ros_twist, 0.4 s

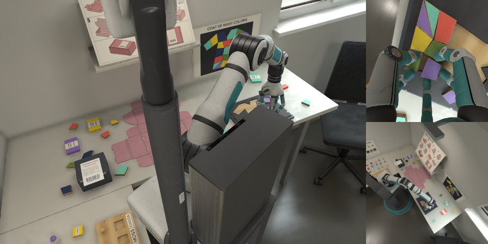R 142 -596 838, -13 18 -97, 57 -79 -22, 50, tips 0 -33 146, 32 -10 147, 20 27 146, -20 27 146, -32 -10 146. Base. Camera -299 351 1688, 55 -48 -68, -69 -72 -6

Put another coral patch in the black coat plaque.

twist: {linear: {x: -0.018, y: 0.015, z: -0.002}, angular: {x: 0.00, y: 0.00, z: 0.00}}
gripper: {position: 0.051}
thumb: {thumb_x: 0.000, thumb_y: 0.000, thumb_z: 0.000}
index: {index_x: 0.000, index_y: 0.000, index_z: 0.000}
middle: {middle_x: 0.000, middle_y: 0.000, middle_z: 0.000}
ring: {ring_x: 0.000, ring_y: 0.000, ring_z: 0.000}
little: {little_x: 0.000, little_y: 0.000, little_z: 0.000}
cmd_vel: {linear: {x: 0.000, y: 0.000}, angular: {z: 0.000}}
